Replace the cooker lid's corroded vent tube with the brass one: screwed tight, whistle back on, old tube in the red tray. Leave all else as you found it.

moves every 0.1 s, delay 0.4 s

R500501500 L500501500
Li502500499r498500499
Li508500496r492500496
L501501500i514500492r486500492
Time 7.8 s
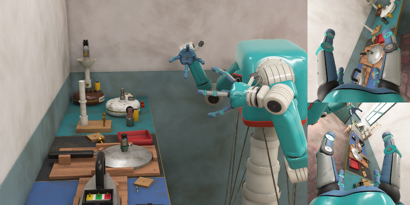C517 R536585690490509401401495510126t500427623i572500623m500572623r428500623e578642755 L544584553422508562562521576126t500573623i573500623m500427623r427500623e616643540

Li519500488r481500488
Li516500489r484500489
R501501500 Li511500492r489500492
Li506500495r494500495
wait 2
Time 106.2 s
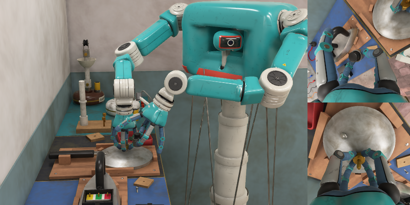C517 R472640579499600500482500402020t500484622i517500622m500518623r483500623e473572650 L487617534448585495491500600022t500516623i575500622m500481623r425500622e587576535

R502501501500554500500
R502501501500552501500e504505500
R502501501500546501500
R501502501500537500500
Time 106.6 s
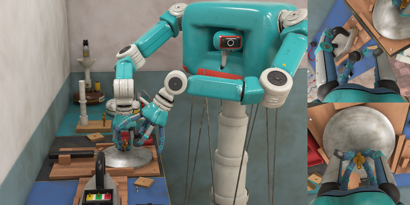C517 R472640579500600500416500446020t500484622i517500622m500518623r483500623e475574650 L487617534448585495491500600022t500516623i575500622m500481623r425500622e587576535

R500502501500522500500
R501501502500509500500
hold
hold
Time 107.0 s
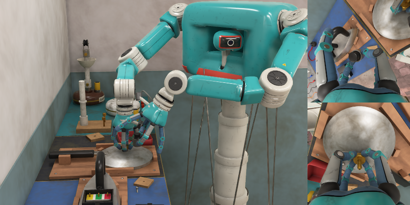C517 R472640578499600500401499513021t500485622i517500622m500519623r483500622e477577650 L487617534448585495491500600022t500516623i575500622m500481623r425500622e587576535

R501501502500501499500t500522485i466501475m500464474r533501475
R500501502500499499500t500508496i487500494m500486494r513500494
R501501502500498500500t500499500i501500500m500501500r499500500
R501500502501498500500t500498500i502500500m500502500r498500500
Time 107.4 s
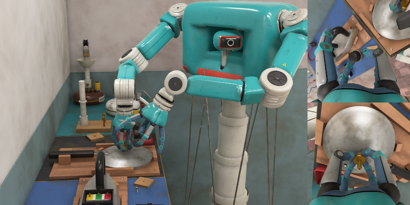C517 R472640578499600500403499523020t500485622i517500622m500518623r484500622e478578650 L487618534448585495491500600022t500516623i575500622m500481623r425500622e587576535

R501493502t500497500i502500500m500503500r497500500
R500482501500501500500t500496500i502500500m500503500r496500500
R499469502498501502500t500487500i512500499m500511499r488500500
R497460507497501504500t500483501i516500500m500515500r483500501 L501500501
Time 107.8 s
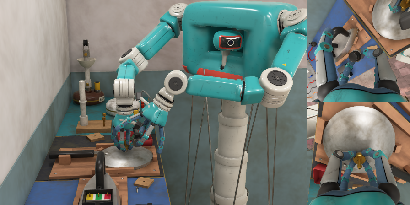C517 R472640578499600499402499519024t500483622i520500623m500520624r482500623e477578651 L487617534448585495491500600022t500516623i575500622m500481623r425500622e587576535

R490460517495501506500e476489525
R483465528494501507500m500508500r491500500
R478474536493501508500t500497500
R476480540493502508500 L500500503
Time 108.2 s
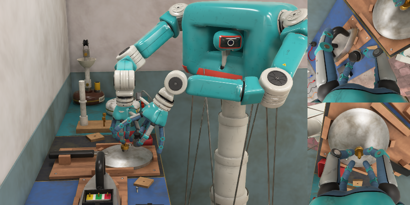C517 R472630579498600499402498520038t500475622i525500623m500526623r476500623e475576652 L487617534448585495491500600022t500516623i575500622m500481623r425500622e587576535

R475484542493502508500t500499500r499500500 L499500510
R474487542493502508500 L496499520
R473489542493501508500e488492552 L493498533e490506511
R473489542493501508500e491489554 L490498543e486507516
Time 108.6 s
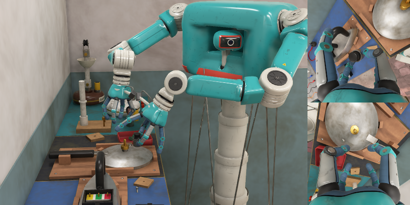C517 R463616592486598489403489522059t500464623i536500623m500537623r464500623e464573666 L487618534448585495491500600022t500516623i575500622m500481623r425500622e587576535

R475489541493501508500e496488552 L489501550e483507519
R478491538494501507500 L488504551
R483493528496501505500 L489511548
R489495518497501504500 L490516542501500500500
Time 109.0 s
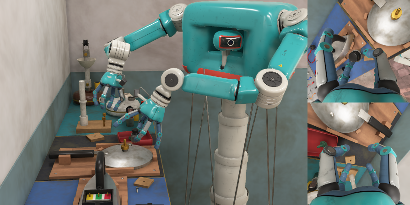C517 R451610610474594479406480526060t500463623i537500623m500537623r464500623e458571689 L484617545448585495491500600022t500516623i575500622m500481623r425500622e584577538

R495498509 L493517531
L497514519
R500501500 L499508509
hold
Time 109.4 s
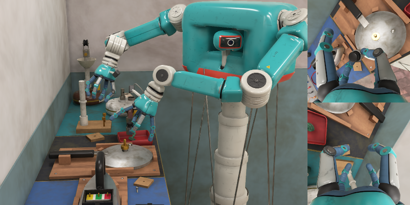C517 R442605624465589472408473530060t500463623i537500623m500537623r464500623e457567709 L479620566448585495491501600022t500516623i575500622m500481623r425500622e576580547

R501501500
hold
hold
hold
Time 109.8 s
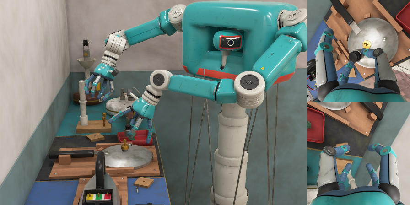C517 R441605625464589471409472530060t500463623i537500623m500537623r464500623e458566712 L477625573448585495491500600022t500516623i575500622m500481623r425500622e573582553

L501501500
hold
L501500500
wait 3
L496503506
L492505512
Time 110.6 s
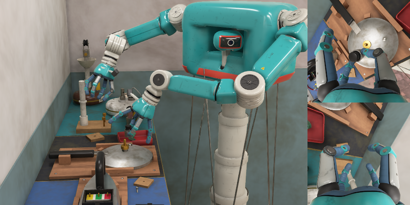C517 R441605625464589472409472530060t500463623i537500623m500537623r464500623e458566712 L477625573448585495491500600022t500516623i575500622m500481623r425500622e574582553

L491509514
L493512511
L497512506
L500511502
L501511500
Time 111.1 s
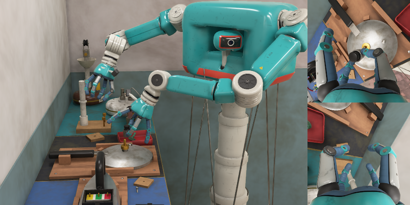C517 R441605625464589472409472530060t500463623i537500623m500537623r464500623e458566712 L475626575448585496491500600022t500516623i575500622m500481623r425500622e572582555

L501510501
L501510501e501505506
L500509501
L500505500
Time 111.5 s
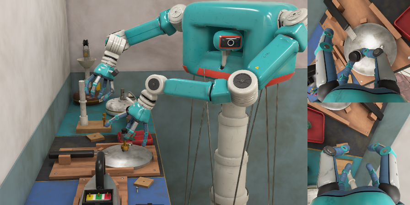C517 R441605625464589472409472530060t500463623i537500623m500537623r464500623e458566712 L473631578448585495491500600022t500516623i575500622m500481623r425500622e570583558

hold
hold
Lt500489495m500515493
Lt500496499m500505498
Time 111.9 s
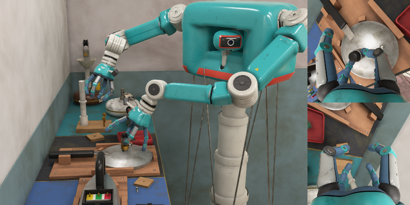C517 R441605625464589472409472530060t500463623i537500623m500537623r464500623e458566712 L473635578448585495491500600022t500516623i575500622m500481623r425500622e570584561

L501501500t500501500m500499500
L501500500t500502500m500498500
L504495500t500503499m500497500
L509488501t500504500m500496500
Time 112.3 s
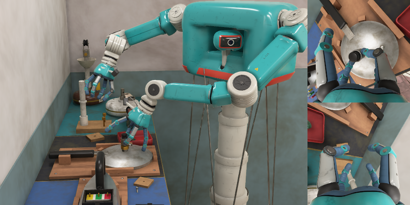C517 R441605625464589472409472530060t500463623i537500623m500537623r464500623e458566712 L473635578448586496491500600022t500516623i575500622m500481623r425500622e570584561

L514480501t500513500i510500495m500488500r490500495
L519473499t500517500i514500492m500485500r488500494
L523469495i514500492m500488500r485500492
L526468491i511500492r488500492
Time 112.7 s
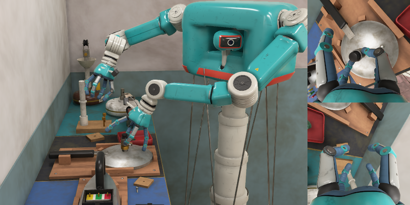C517 R441605625464589472409472530060t500463623i537500623m500537623r464500623e458566712 L474634578448585495491500600027t500519623i575500622m500479623r425500622e571584560

L525470488i509500493r491500493e515497480
L522474489i504500496r494500495
L516481492i505500496r496500496
L510488495i503500497
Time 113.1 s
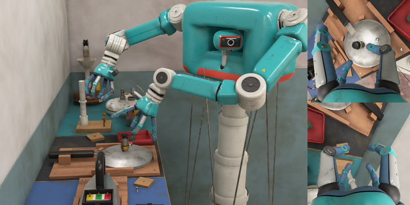C517 R441605625464589472409472530060t500463623i537500623m500537623r464500623e458566712 L481623577448585495491500600055t500534623i587500616m500466623r414500617e576584552

L505495497
Li503500497
Li502500498
L500501501i502500498
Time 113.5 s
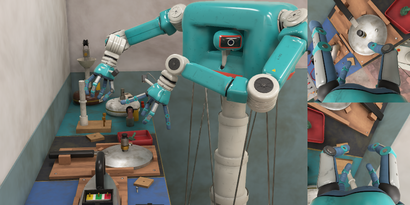C517 R441605625464589472409472530060t500463623i537500623m500537623r464500623e458566712 L491611573448585495491500600060t500537623i592500612m500464623r406500610e582583544

hold
Li502500498
hold
hold
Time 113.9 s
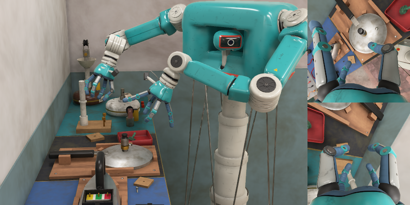C517 R441605625464589472409472530060t500463623i537500623m500537623r464500623e458566712 L492610572448585495491500600060t500537623i592500612m500464623r404500608e583582543

hold
hold
hold
hold
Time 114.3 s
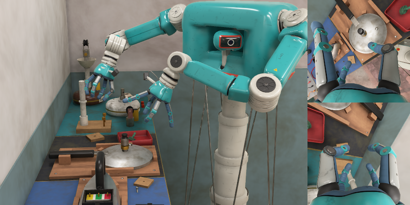C517 R441605625464589472409472530060t500463623i537500623m500537623r464500623e458566712 L492610572448585495491500600060t500537623i590500613m500464623r404500608e583582543

hold
hold
hold
hold
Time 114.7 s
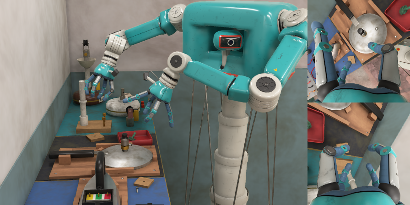C517 R441605625464589472409472530060t500463623i537500623m500537623r464500623e458566712 L492610572448585495491500600060t500537623i590500614m500464623r404500608e583582543

done
